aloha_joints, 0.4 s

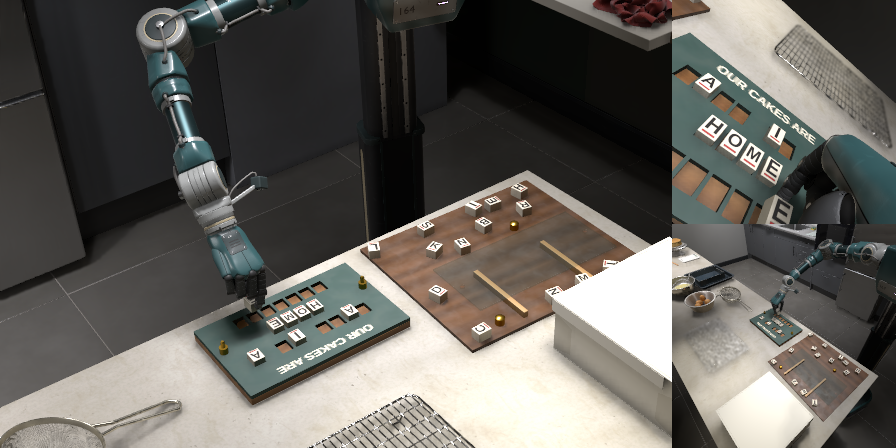R joints 9 79 -37 86 99 -25 -27, 467 -466 64, 1 0 -100, 96 27 1, 13, tips 15 27 124, 15 65 125, 7 45 63, -10 42 56, -22 41 51. Torso joints 889. Base. Camera 1990 -693 1268, -80 21 -57, 30 95 -7
[0.152, 1.385, -0.653, 1.497, 1.720, -0.441, -0.478, 0.13, 0.015, 0.027, 0.124, 0.015, 0.065, 0.125, 0.007, 0.045, 0.063, -0.010, 0.042, 0.056, -0.022, 0.041, 0.051, 0.889, 0.000, 0.000, 0.000]

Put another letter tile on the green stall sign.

[0.154, 1.354, -0.659, 1.472, 1.701, -0.434, -0.478, 0.00, 0.016, 0.039, 0.121, 0.017, 0.053, 0.122, 0.007, 0.045, 0.063, -0.010, 0.042, 0.057, -0.021, 0.041, 0.051, 0.889, 0.000, 0.000, 0.000]
